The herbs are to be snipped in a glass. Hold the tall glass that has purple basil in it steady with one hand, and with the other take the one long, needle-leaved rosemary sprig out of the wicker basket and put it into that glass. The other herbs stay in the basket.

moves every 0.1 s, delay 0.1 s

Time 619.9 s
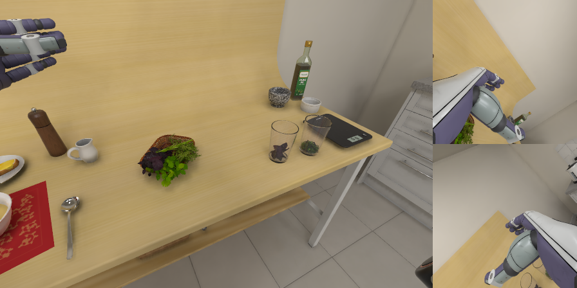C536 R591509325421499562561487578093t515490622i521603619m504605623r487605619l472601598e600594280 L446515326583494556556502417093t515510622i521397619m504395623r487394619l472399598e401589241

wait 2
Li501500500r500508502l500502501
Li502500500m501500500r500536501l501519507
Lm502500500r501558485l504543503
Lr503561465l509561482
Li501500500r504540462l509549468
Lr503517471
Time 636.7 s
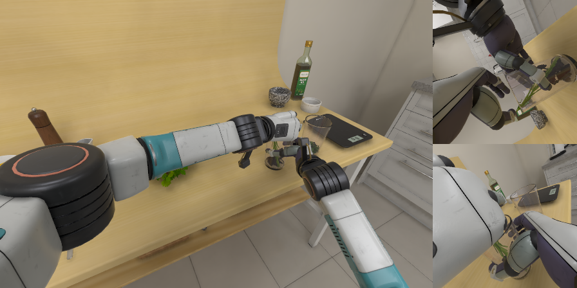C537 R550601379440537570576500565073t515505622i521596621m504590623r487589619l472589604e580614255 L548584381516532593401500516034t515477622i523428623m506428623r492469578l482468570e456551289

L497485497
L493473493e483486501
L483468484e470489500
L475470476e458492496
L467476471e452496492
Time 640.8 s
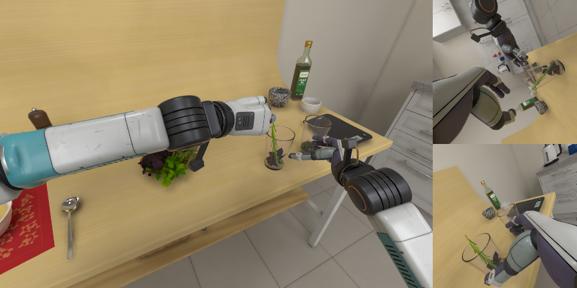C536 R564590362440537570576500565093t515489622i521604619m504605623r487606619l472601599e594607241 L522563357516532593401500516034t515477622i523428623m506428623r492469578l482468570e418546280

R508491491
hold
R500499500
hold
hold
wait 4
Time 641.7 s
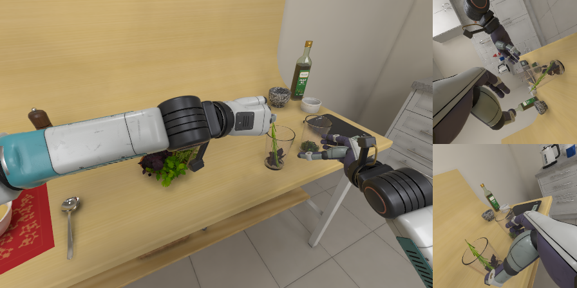C536 R567586359440537570576500565093t515489622i521604619m504605623r487606619l472601599e597604237 L522563357515532593401500516034t515477622i523428623m506428623r492469578l482468570e418546280

hold
hold
hold
hold
L500499499500500501500
R500500500
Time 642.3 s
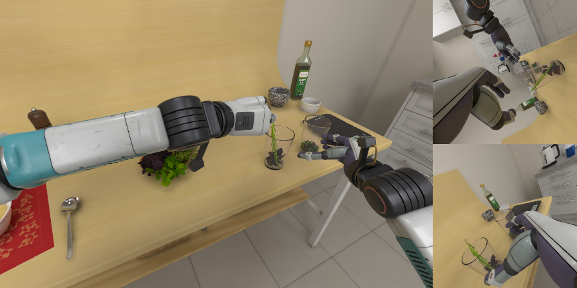C536 R567586359440537570576500565093t515489622i521604619m504605623r487606619l472601599e597604237 L522563357516532593401500516034t515477622i523428623m506428623r492469578l482468570e418546280

R499500500
R499499500
R499499500
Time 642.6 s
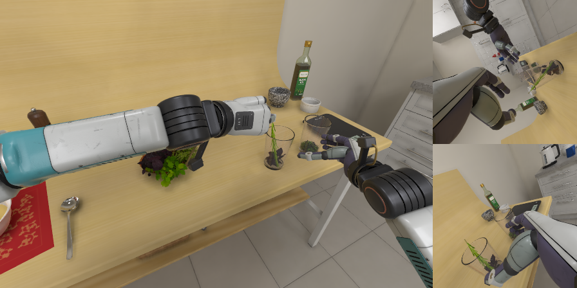C537 R567587359440537570576500565093t515489622i521604619m504605623r487606619l472601599e597604237 L521563357515532593401500516034t515477622i523428623m506428623r492469578l482468570e418545280

R500500500
hold
R501500499
hold
hold
hold
hold
hold
hold
hold
hold
hold
hold
hold
hold
hold
hold
hold
R501499499
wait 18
R500499499 L500499498
hold
hold
R499500501
hold
hold
R500499499
hold
R501500499
hold
hold
hold
hold
hold
hold
hold
hold
hold
hold
hold
hold
hold
R500499499
hold
hold
R501499499
hold
hold
hold
R499500500
hold
hold
hold
hold
hold
hold
hold
hold
hold
hold
hold
hold
hold
hold
hold
L500499499
hold
R500500500 L499500500
R499500501 L498500501
R499499500
R499499500
hold
hold
R501500499
hold
R501499499
hold
hold
hold
hold
hold
hold
hold
hold
hold
hold
hold
hold
hold
hold
R500500500 L500500500
L501500500
hold
hold
hold
hold
L499499500
hold
hold
L500500499
hold
hold
hold
hold
hold
hold
hold
hold
hold
hold
hold
hold
R501499499 L501499499
hold
R499500501
hold
L499499499
Re504498500
done
